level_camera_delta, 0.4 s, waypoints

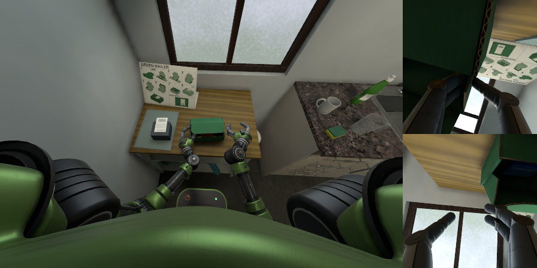R 203 673 411, -8 44 89, -97 17 -17, 52, tips 0 -35 146, 12 34 147, -12 34 147. L -67 752 446, 23 1 97, -97 8 23, 0, tips 0 10 144, 12 -3 145, -12 -7 145. Base. Camera 864, 0 88 47, 100 0 0

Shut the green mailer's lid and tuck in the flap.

R432480507438469469501t500500500i500500500m500500500 L500503500499500501500t500490496i500515491m500504498 B500500500
